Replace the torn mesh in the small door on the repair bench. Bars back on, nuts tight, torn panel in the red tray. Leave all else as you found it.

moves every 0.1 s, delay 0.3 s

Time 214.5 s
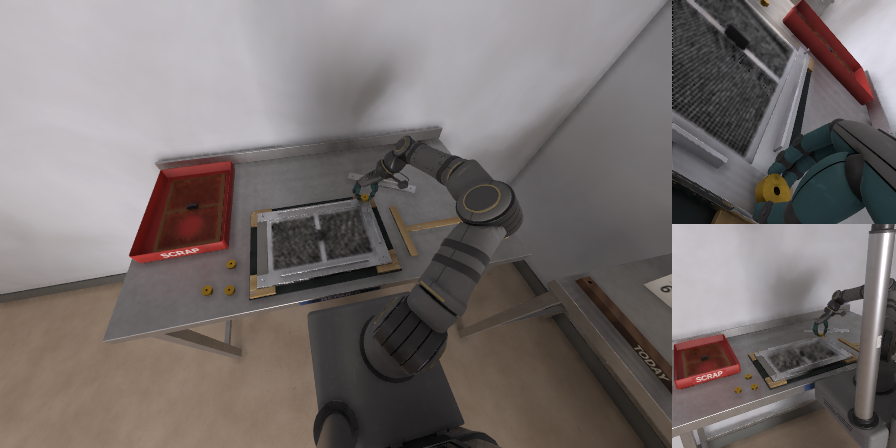C555 R530649385500600500402500520021t513522605i520555605m505555605e575577311 E488554

R502500500501551501500t502513496i499496499
R502499500501529500500t502512497m500492497
Rt503512497m500491497
hold
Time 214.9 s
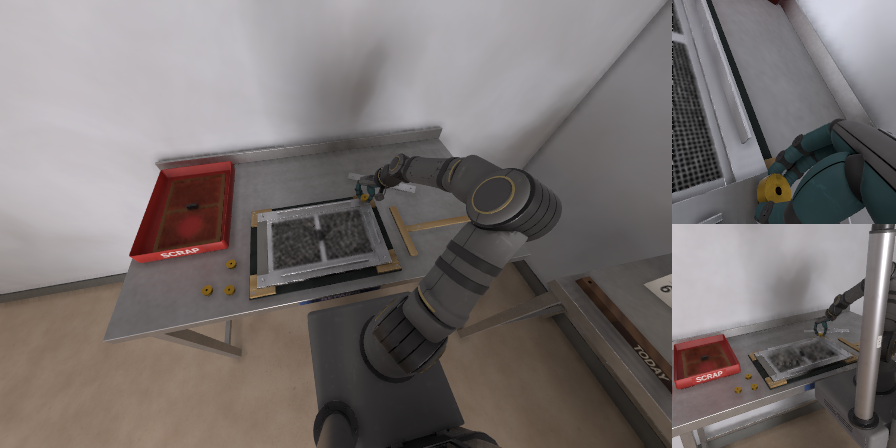C555 R530649385500600500443500582020t512523604i520555605m505556605e564560301 E488554

hold
hold
R497499502t500505499i500497500m500495499
R494499505t499500500i500499500m500499500
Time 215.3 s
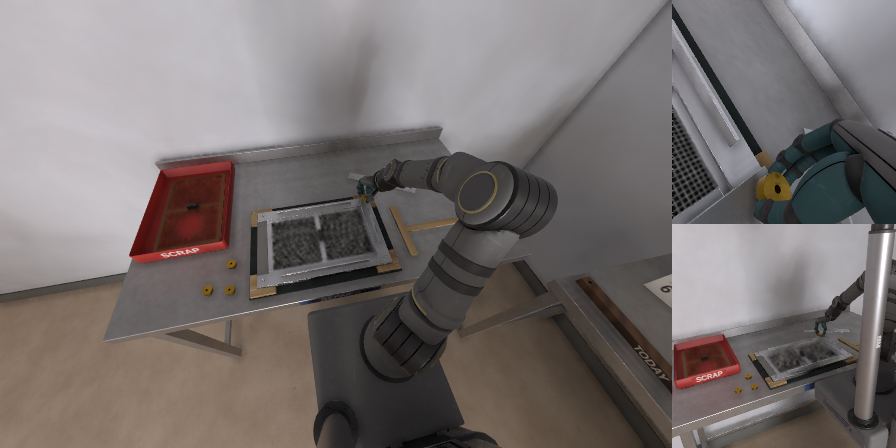C555 R530649385500600501451499587020t514523604i520556605m505556605e561558300 E488554

R487499509t500499500i500501500m500501500
R481500512t500500499i500503500m500503500
R480500517t501501499i500504500m500504500
R482500522t502504499i500504500m500504500
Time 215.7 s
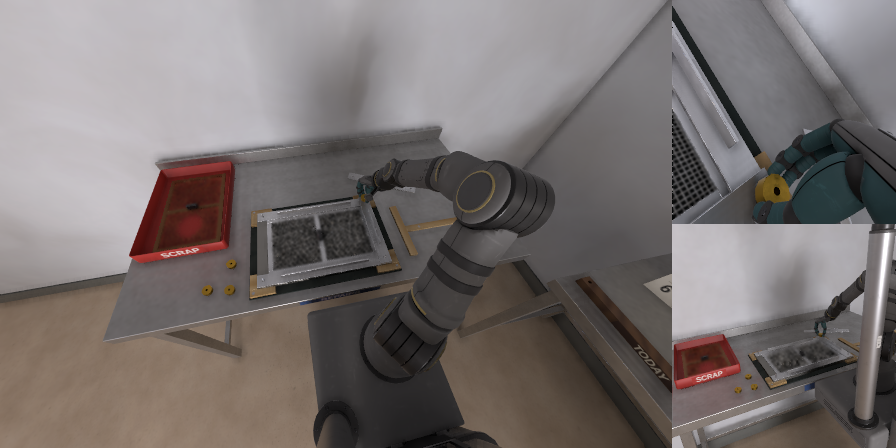C555 R529649386500600500451500587024t512519605i520555605m505555605e559558301 E488554

R491500525t500502499i500509500m500508500
R499500525t497498499i500511500m500511500
R509500519t495496499
R515500513t493495500
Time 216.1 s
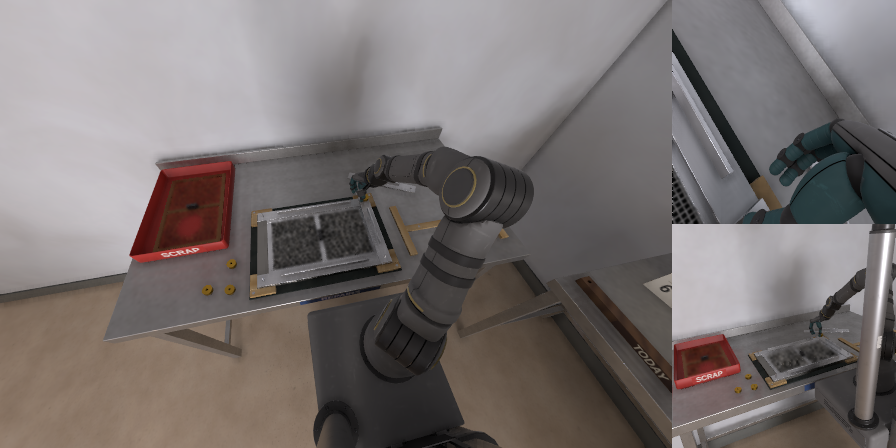C555 R523649391500600500451500587035t517513605i520561605m506561606e556560306 E488554

R519500503t492495500
R519501494t492493500
R514501486t494491500
R507501482t497490500
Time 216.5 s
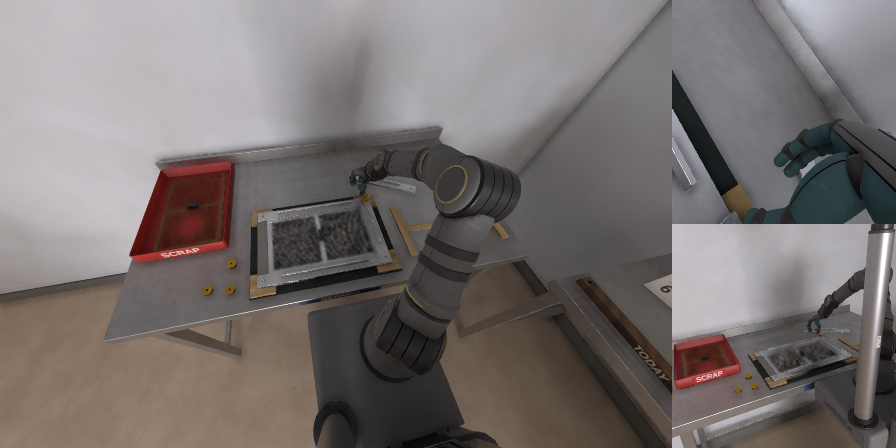C555 R526649396500600500452500588043t515514604i520569605m506570606e557562308 E488554

R498501482t500491500
R491500485t502494500
R485500491t503497500
R482500498t505500500
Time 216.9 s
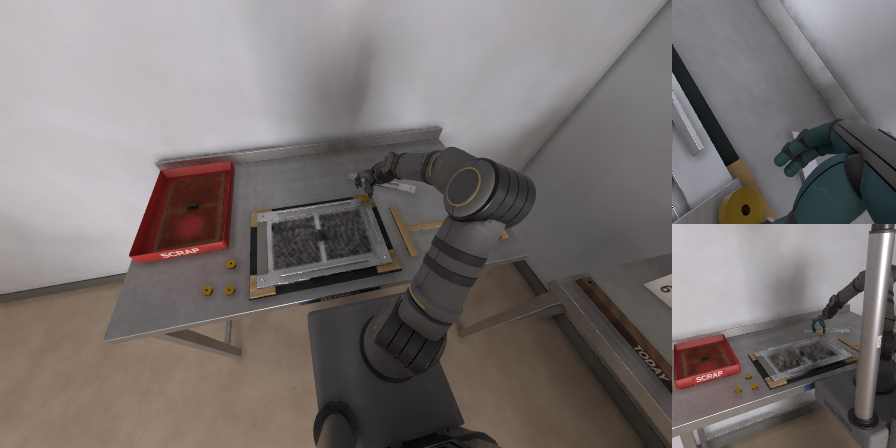C555 R529649391500600501451499587051t507506604i520569605m506570606e559561305 E488554

R483500507t505502500
R486500513t505505501
R493500519t504507501
R501500520t500509500
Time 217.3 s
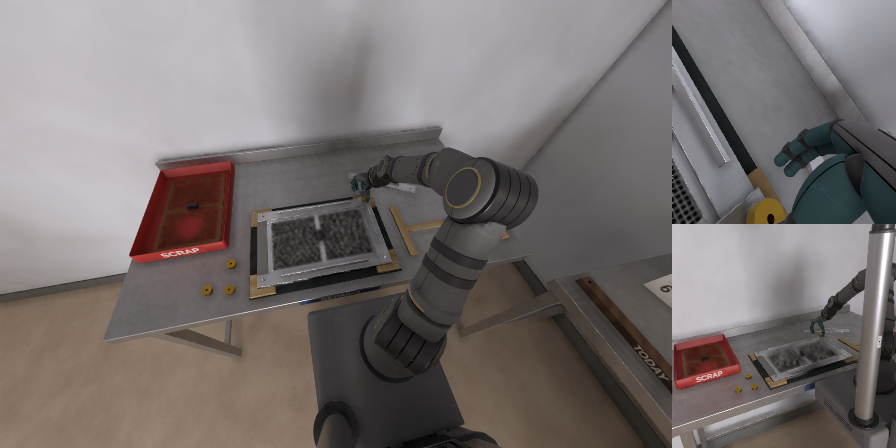C555 R525650389500600500451500587056t511501604i520569605m506570606e557560305 E488554

R509500518t498511500
R516500513t494510500
R520500504t491507500
R520501496t490502500
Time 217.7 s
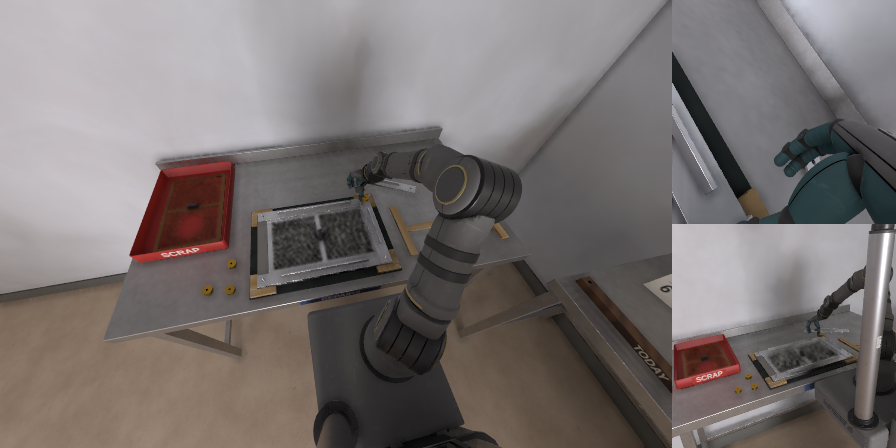C555 R523649394500600500451500587050t520507604i520569605m506570606e556562308 E488554

R516501488t492498500
R510501483t494494500
R502501482t497491500
R493501483t500489501
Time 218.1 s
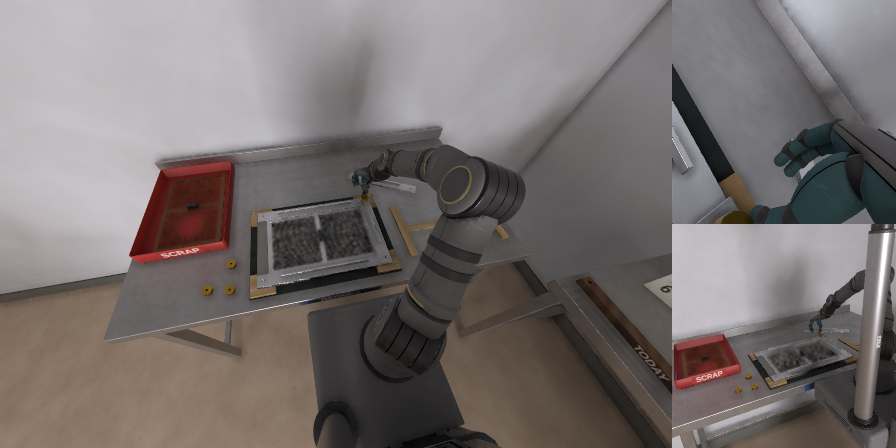C555 R528649395500600501451499587039t511518604i520569605m506570606e559562307 E488554

R487501489t504489501
R482500495t507491501
R481500504t510496501
R484500511t511502501
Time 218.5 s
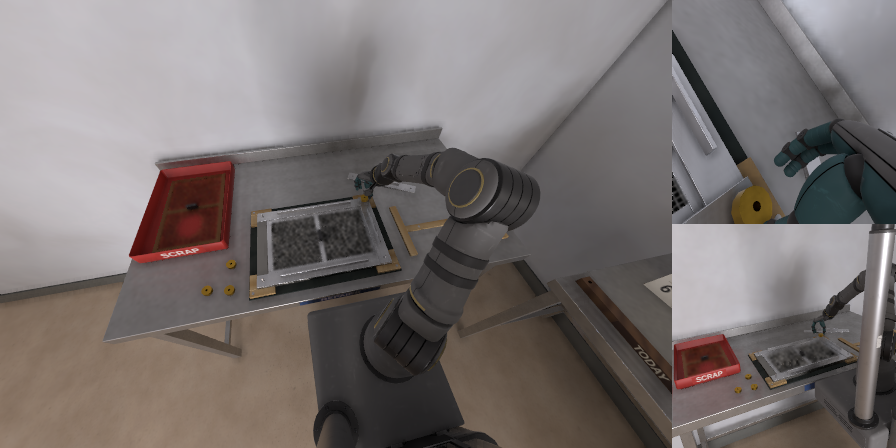C555 R528650390500600501451499587049t503509604i520569605m506570606e558560304 E488554

R490500518t510507501
R498500521t506511500
R507500519t501512500
R514500514t497512500
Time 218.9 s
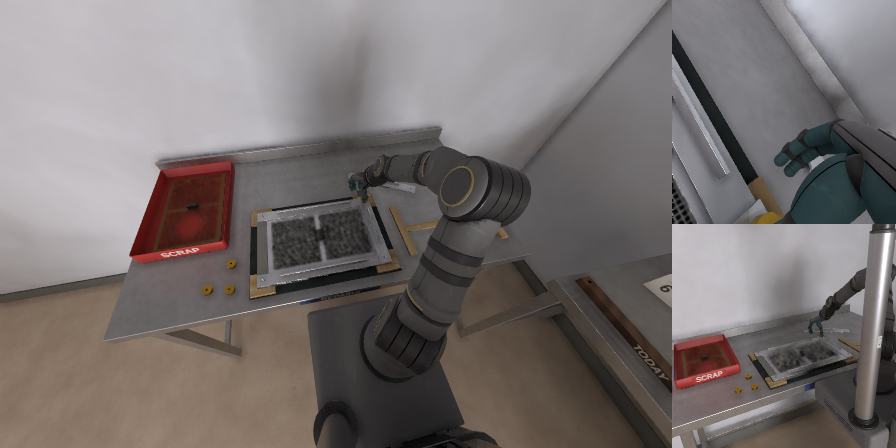C555 R523650391500600500451500587059t516499604i520569605m506570606e556560307 E488554

R519500505t495508500
R520501497t493504500
R517501489t491500500
R512501484t490495501
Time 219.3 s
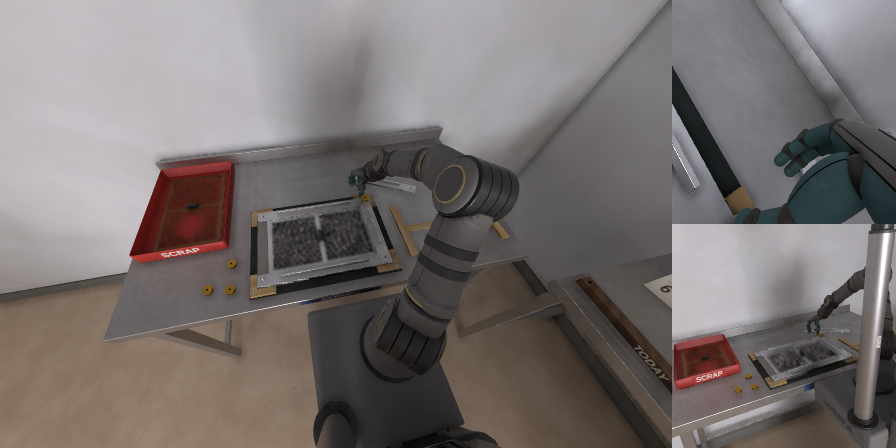C555 R525649396500600500451500587043t521514604i520569605m506570606e557563309 E488554

R504502481t492489501
R496502481t496485501
R488501486t500483501
R482501493t506485501
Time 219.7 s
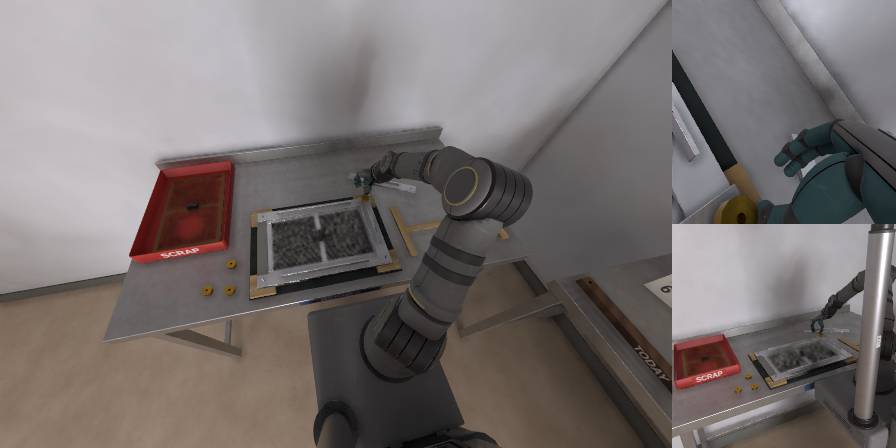C555 R529649392500600501451499587036t509521603i520569605m506570606e559561305 E488554

R481500503t510491501
R483500511t511497501
R489500517t511503501
R496500520t507508501
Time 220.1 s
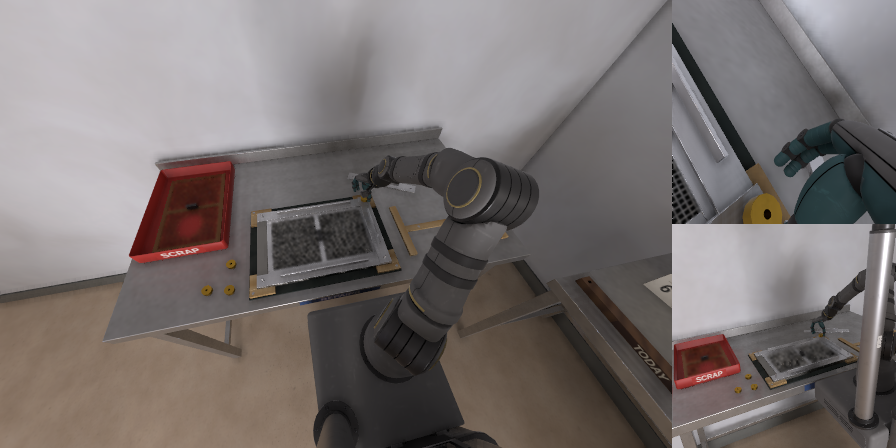C555 R525650389500600500451500587057t506500604i520569605m506570606e557560305 E488554

R506500519t502510500
R513500515t497512500
R518500507t495511500
R521501499t490508500
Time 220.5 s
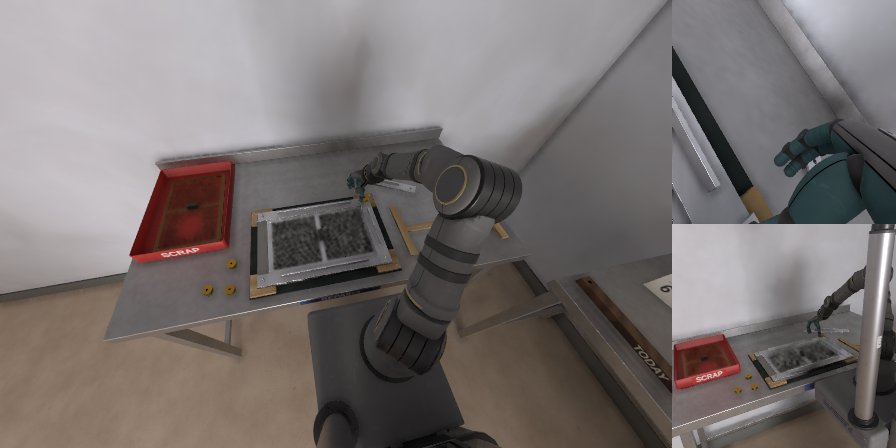C555 R523650394500600500451500587056t522501604i520569605m506570606e555562308 E488554

R519501491t489502500
R515502483t489496500
R509502474t490490501
R504502467t494485501
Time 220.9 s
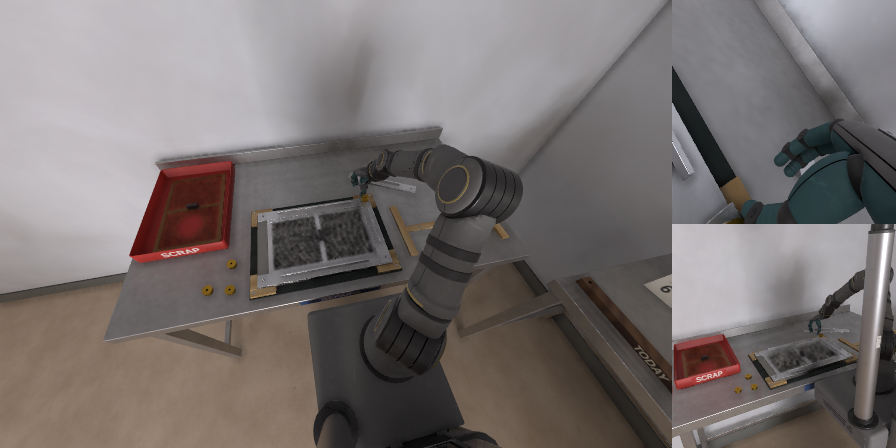C555 R528649395500600501452499587037t518520603i520569605m506570606e558562308 E488554

R501502472t499483502
R499501483t503487501
Rt504496501
Rt505502500
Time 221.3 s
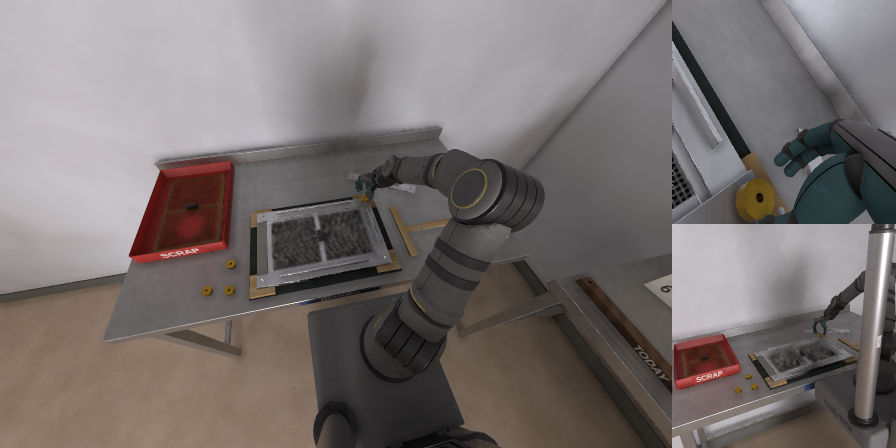C555 R530650387500600501451499587047t507510604i520569605m506570606e560559302 E488554

hold
hold
R495499506
R490499512
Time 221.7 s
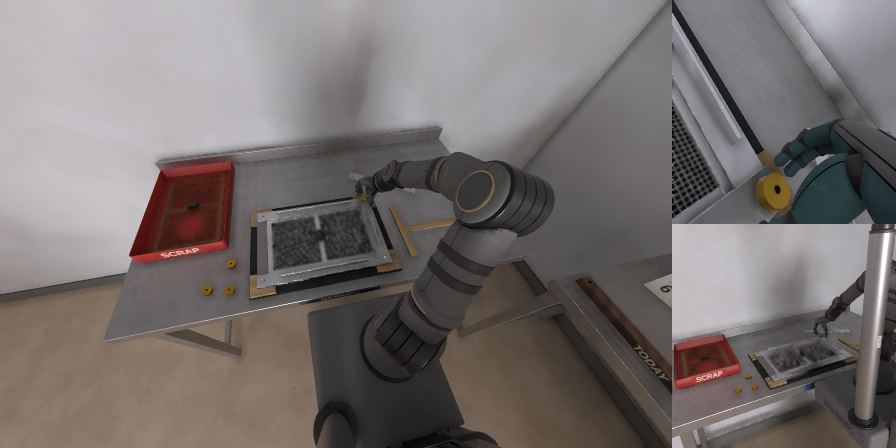C555 R530650385500600501451500587050t512508604i520569605m506570606e560559301 E488554

R484500514
R482500513
R484500513
R487499516t501505500
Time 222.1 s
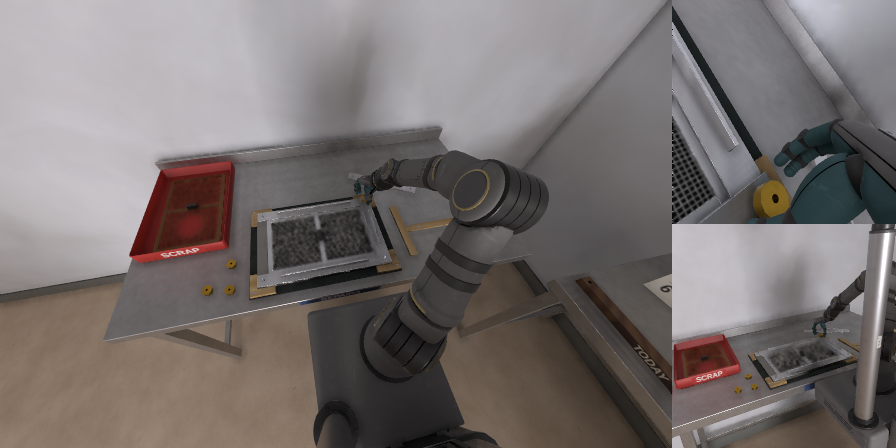C555 R527650388500600500451500587049t513508604i520569605m506570606e558559303 E488554

R492500520
R499500523t498510500
R508500521t495510500
R517500517t493508500
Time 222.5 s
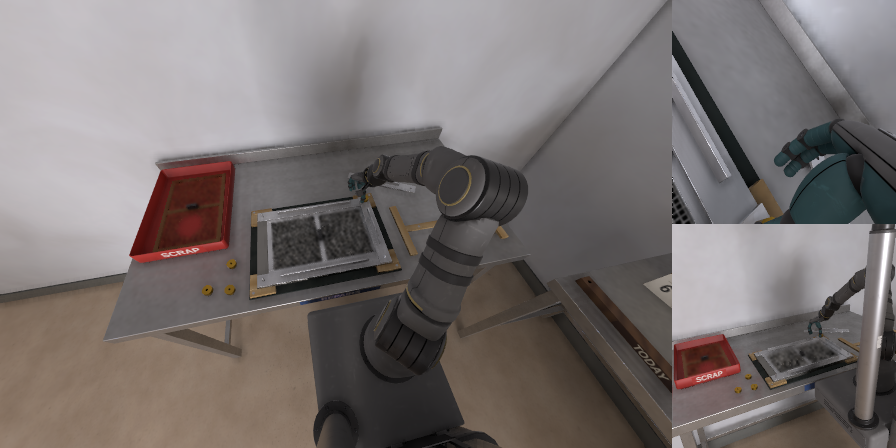C555 R523650392500600500451500587054t517503604i520569605m506570606e555561307 E488554

R522500506t496502500
R523500495t500498500
R519499485t501496500
R513500477
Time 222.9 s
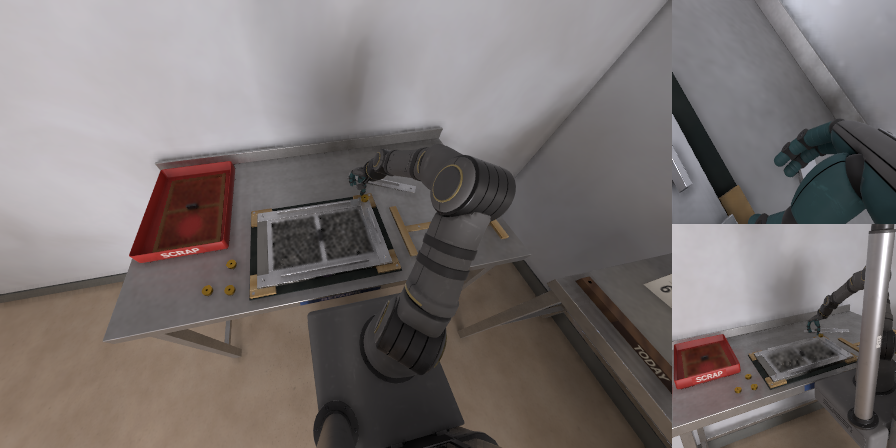C555 R526650397500600500451500587044t512513604i520569605m506570606e557564310 E488554

R504500471
R498501468
R496500475
R497500486
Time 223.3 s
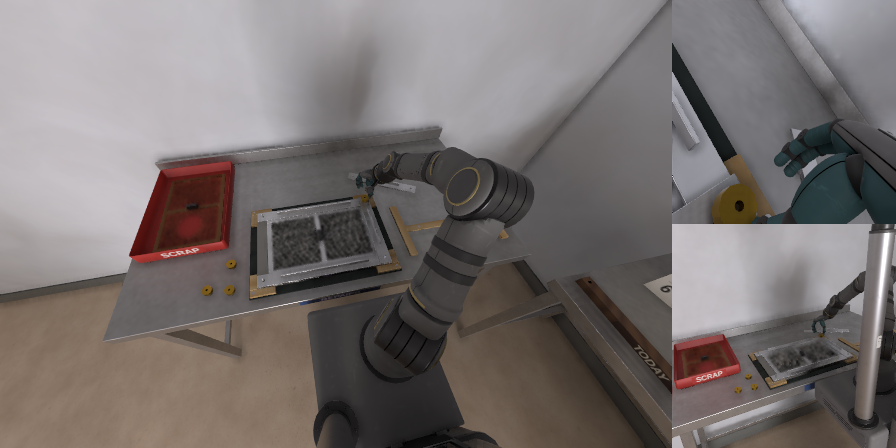C555 R531650391500600501451499587047t512510604i520569605m506570606e560561305 E488554

hold
hold
R500500500
hold
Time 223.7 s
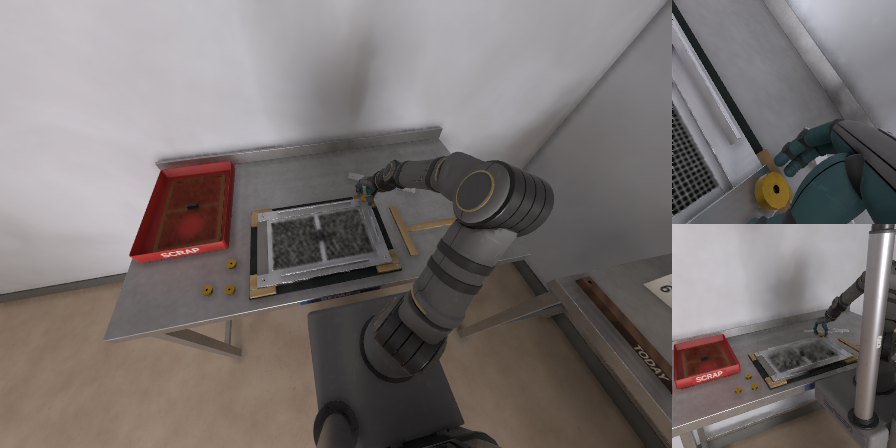C555 R530650385500600501451499587048t512509604i520569605m506570606e560559301 E488554

R500500500499488500500t500506500i500495500m500495500
R499500500499465500500
R500500501500444500500i500495500m500495500
R502499501501432501500t500504500i500495500m500494499
R503499501501440501500t500504500i500495500m500494499
R502500500500461501500i500495500m500495500
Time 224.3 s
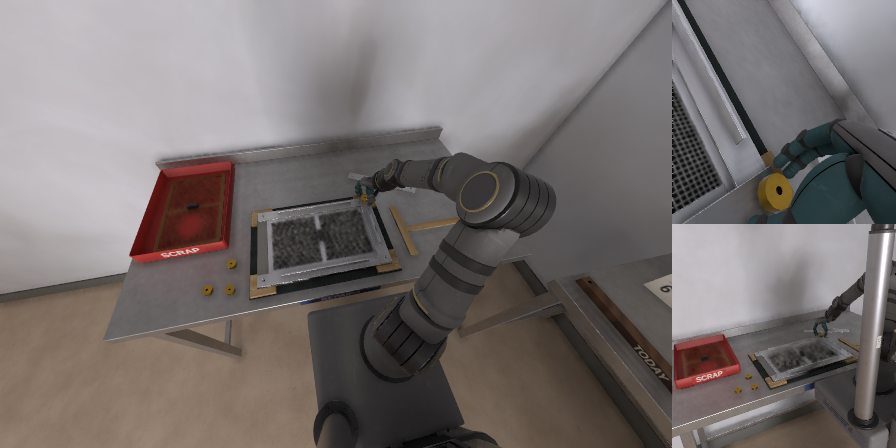C555 R530651385501600499435501576040t512514604i520566605m506566606e569564304 E488554

Rt500504500i500496500m500496500
Ri500496500m500496500
R500499500500499500500t500504500i500496500m500495500
Rt500504500i500496500m500495500
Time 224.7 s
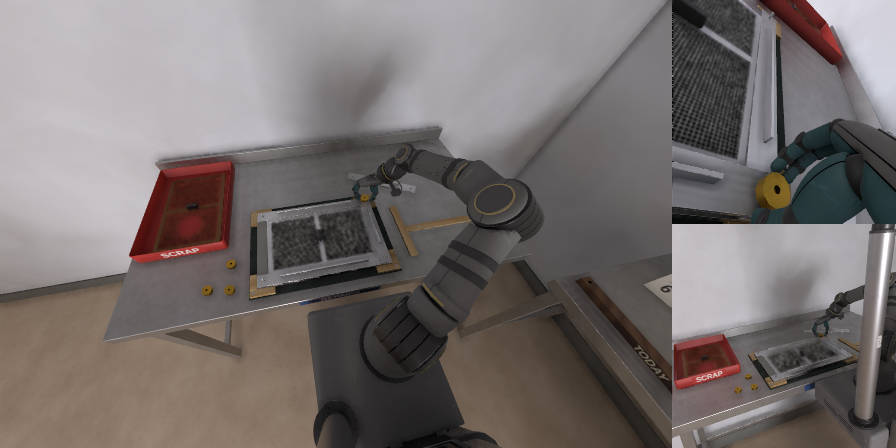C555 R530650385500600500403500525030t513518604i520560605m506560605e576577311 E488554

Rt500504500i500495500m500501500
Rt500502500i500499500m500498500
R500500500500512500500t501508498i499497499m500495498
R500500500500533500500t501512497i499495498m499492497
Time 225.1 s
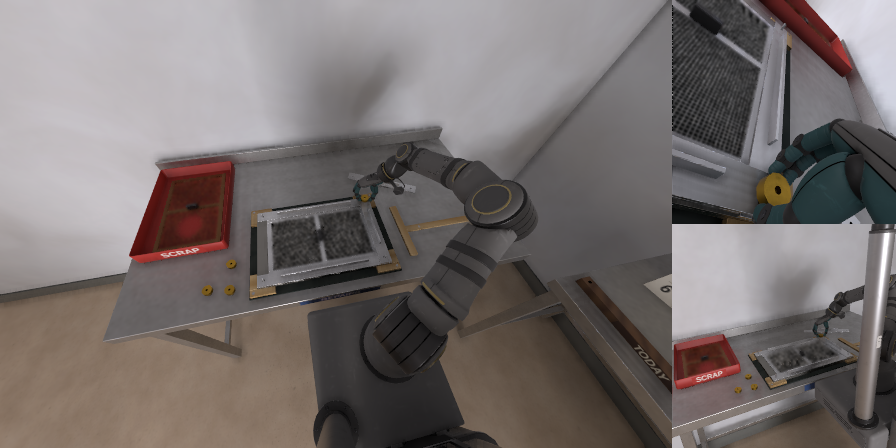C555 R530650385500600500403500522023t513521605i520556605m506557606e576577311 E488554

R500500500500553500500m499494497
R499500499500565500500t502513497i499494499m500493498
R500500500500563500500
R500500500500555500500m500493498
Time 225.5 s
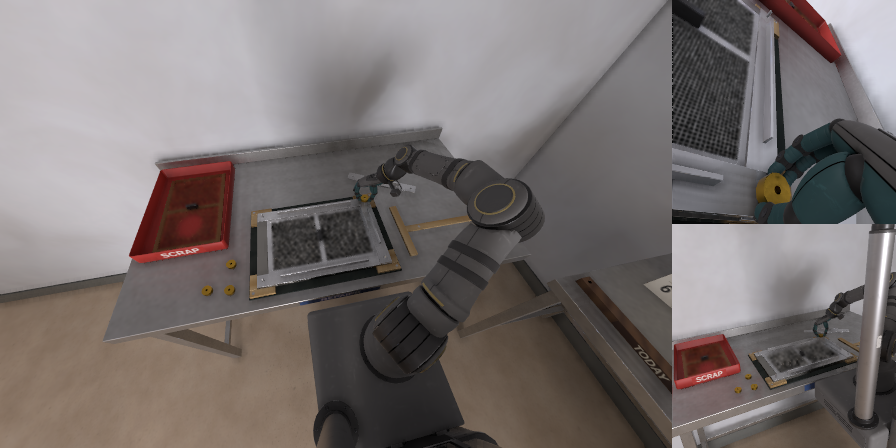C555 R530650385500600500412500548021t512522604i520555605m505556605e574571307 E488554

R501500500500546500500t503515496i499493498m499492497
R500500500500540500500t504517495i499491498m499490497
R500500500500536500500i499491497e441485495
R500500500500533500500
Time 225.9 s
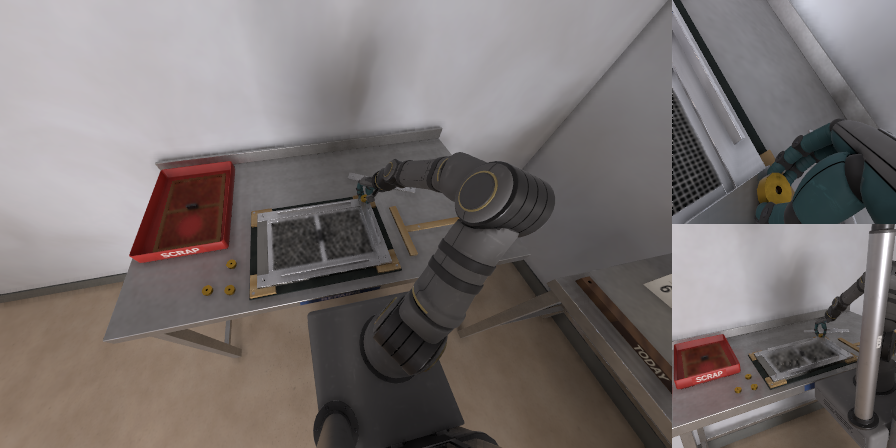C555 R530651385500600500459500591021t511522604i520555605m505556605e557557301 E488554

R500500500500532500500
R500500500500531500500e446500495
R501500500500534499500
R502500500499543499500e442511497
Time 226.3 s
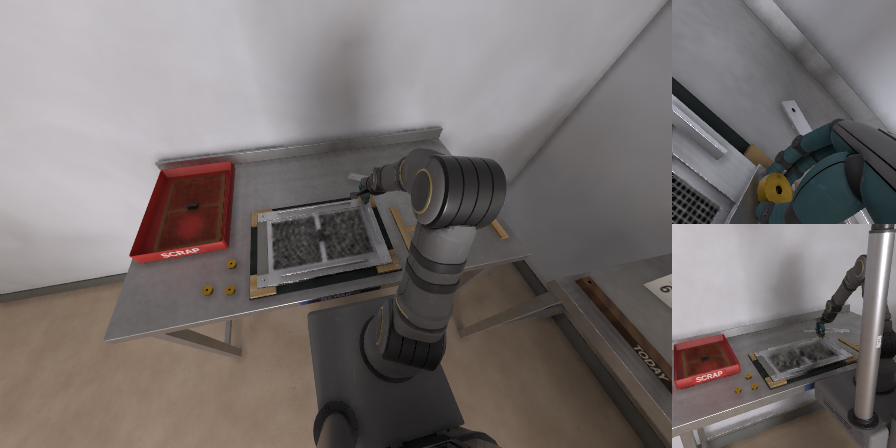C555 R530651385499600500497500600020t512523604i520554605m505556605e538553299 E488554

R501499500500549498500
R501498500500540498500
R501498499501524498500
hold
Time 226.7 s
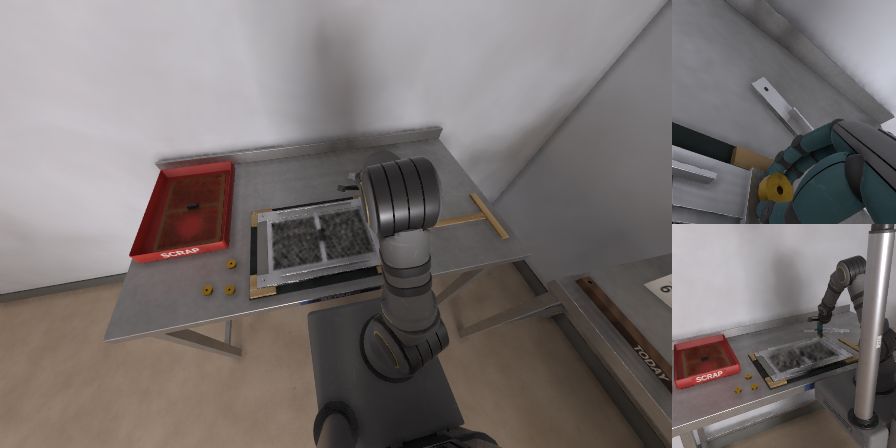C555 R530651385498600500539501592019t512523604i520554605m505556606e521556298 E488554

R502499499t505515495i498493498m499488495
hold
hold
R502499499498517499500
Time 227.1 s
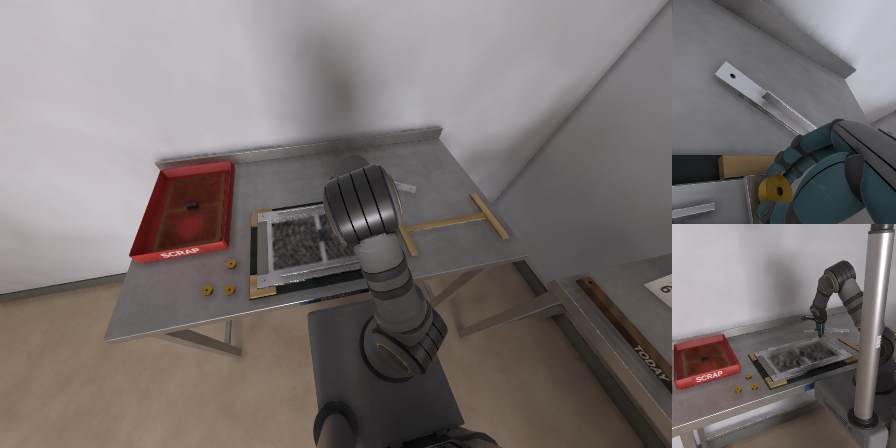C555 R530650385499600502557500582019t511524604i520553605m505557606e514558297 E488554

R502499499498531499500
R501499499499531499500
R501499498499520499500
hold
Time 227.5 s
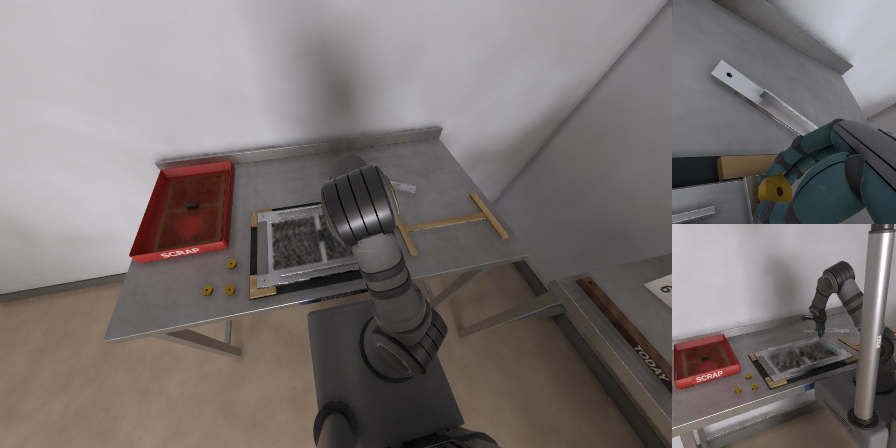C555 R530650385499600501567500574019t512524604i520553605m505556606e511560298 E488554

hold
Rt506515496
hold
Rt503508498i499497499m500494498
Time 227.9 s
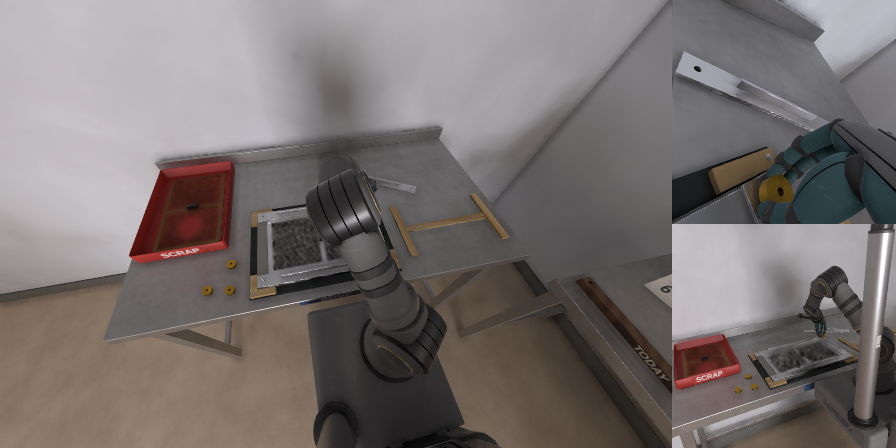C555 R530650385499600501579500561019t511524604i520553605m505557606e508562300 E488554

R502498498t500500499i500499500m500499500
R502497498t500499500i500501500m500501500
R502496498t500498500i500501500m500501500
R502492499t500498500i500502500m500502500
R503487502499498499500t500498500i499502500m500502500
R507482508500496499500t501495500i499506499m500504499
R513478516500492499500m500503499
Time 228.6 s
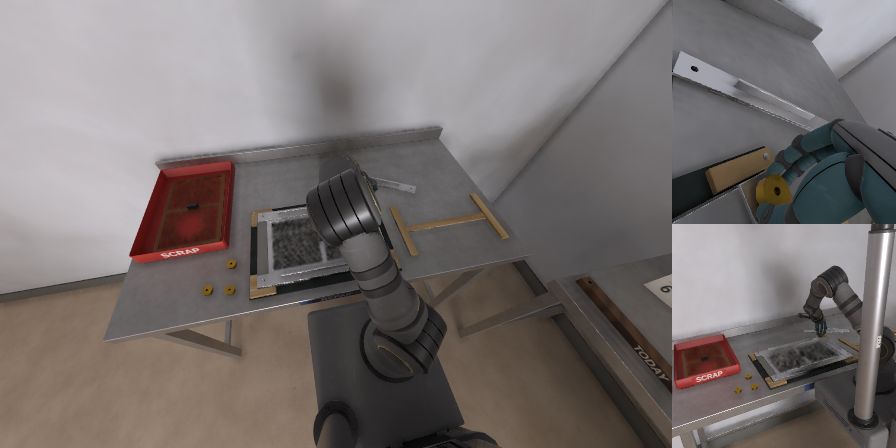C555 R530649385499600501579500561024t511521604i521556605m505559606e509562300 E488554

R520480527500487500500t501497501i500504500m500502499
R527484538500481500500
R531494545500478500500t501499501
R534505549500476500500
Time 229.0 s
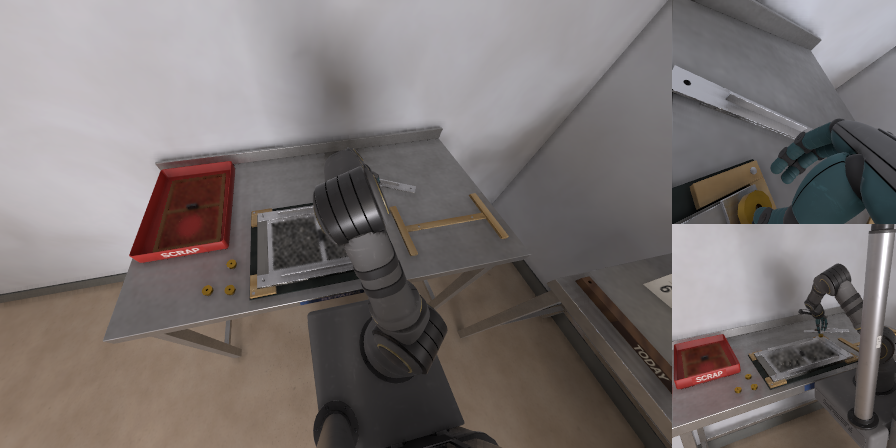C555 R533643389500600500575500566032t512517604i520561605m505563605e512560300 E488554

R533514547501477500500t501500500
R530520541501480500500
R523521532501484500500m500499500
R516518522501489500500
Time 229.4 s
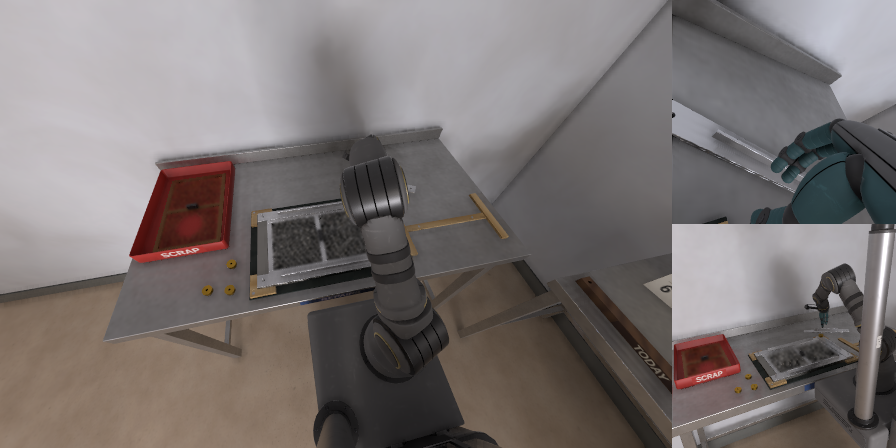C555 R543643404500600500556500583033t512516605i520562605m505563605e522563310 E488554

R510513514501493501500
hold
hold
R500501500500499500500
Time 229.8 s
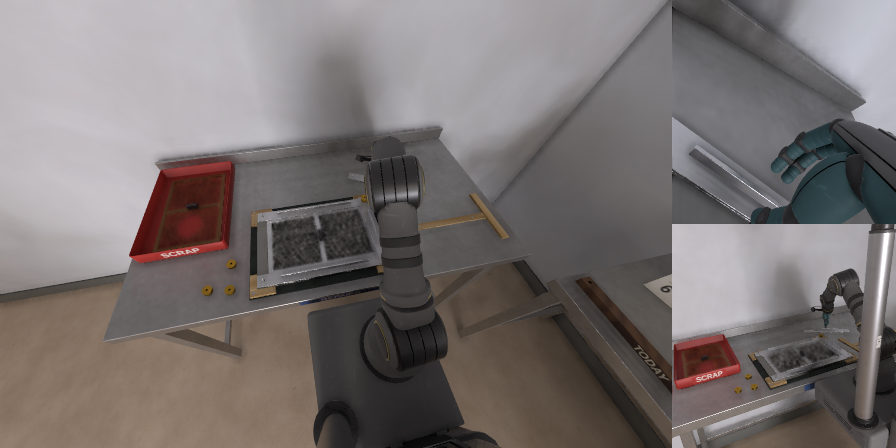C555 R549649413500600500543500590032t513517605i520562605m505562605e530568318 E488554

hold
R500500500
Rt500503500i500498500m500498500
R500500500500498500500t500506500i500495500m500495500
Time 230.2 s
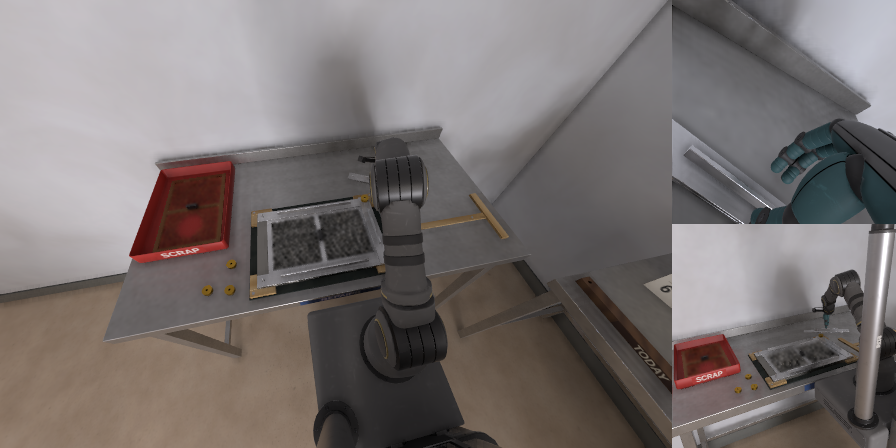C555 R549650414500600501541500591032t513517605i520562605m505562605e531569318 E488554

R499501500500495500500
R499504499500491500500t500505500i500495500m500495500
R499507499500489500500t500505500i500495500m500495500
R500511499500491500500t500504500i500495500m500495500
R500513500500494500500t500505500i500495500m500495500
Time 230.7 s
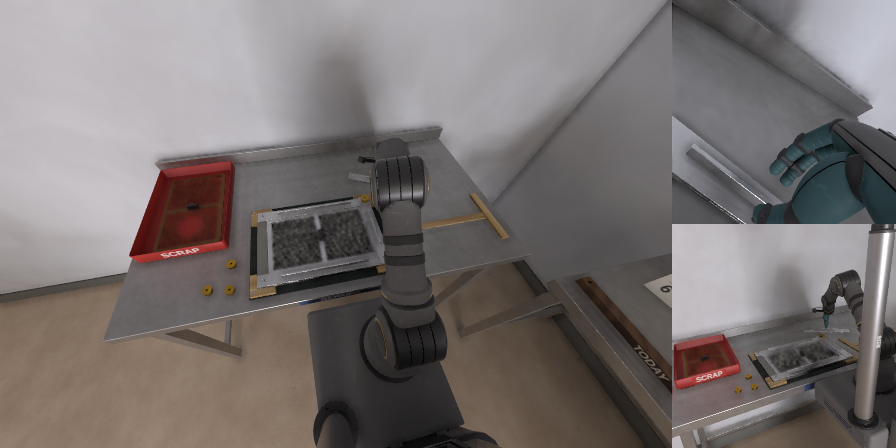C555 R549650414500600501539500592023t513522605i520557605m505558605e533569318 E488554

R500512500t500505500i500495500m500495500
R500509500t500505500i500495500m500495500
Rt500505500i500495500m500495500
Rt500505500i500495500m500495500
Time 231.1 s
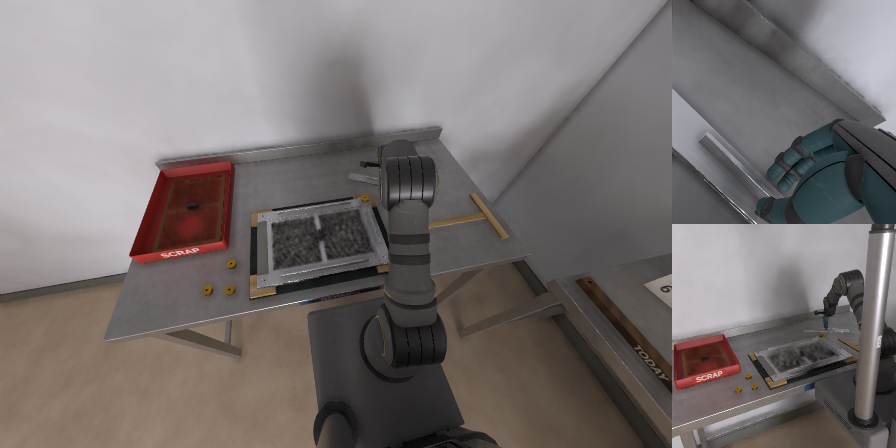C555 R549654413500600501530500596013t513527605i520552605m505552605e535569319 E488554

Rt500505500i500495500m500495500
Rt500506500m500499500
Rt501517493i498492497m499492496
Rt504532481i496484491m499485490
